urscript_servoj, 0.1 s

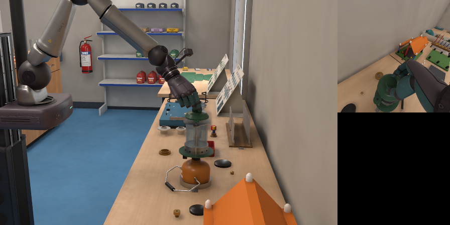R joints -1 32 4 97 111 -31 -46, 661 -26 291, 41 18 -89, 41 -91 0, 19, tips 16 21 125, 16 65 126, 7 45 63, -11 43 56, -22 42 51. Torso joints 763. Base. Camera 679 -1325 632, -9 96 -27, 100 9 0
servoj([-0.0137, 0.5671, 0.0773, 1.7000, 1.9389, -0.5324, -0.7957])
rq_move(206)
set_thumb([0.016, 0.021, 0.125])
set_index([0.016, 0.065, 0.126])
set_middle([0.007, 0.045, 0.063])
set_ring([-0.011, 0.043, 0.056])
set_little([-0.022, 0.042, 0.051])
set_torso([0.763])
set_base([0.000, 0.000, 0.0000])

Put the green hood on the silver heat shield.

servoj([-0.0173, 0.5745, 0.0712, 1.7014, 1.9273, -0.5259, -0.7810])
rq_move(245)
set_thumb([0.018, 0.044, 0.119])
set_index([0.018, 0.042, 0.118])
set_little([-0.021, 0.042, 0.051])
set_base([0.000, 0.000, -0.0004])
